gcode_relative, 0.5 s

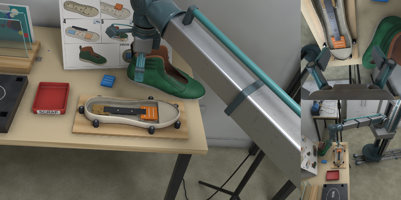R 792 423 959, 1 0 -100, 97 -25 1, 92. Camera 117 595 1509, 68 -22 -69, -20 -97 12

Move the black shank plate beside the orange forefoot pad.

G91 G1 X-30.5 Y27.2 Z-71.6 A0.3 B-0.3 C2.9 S50.7
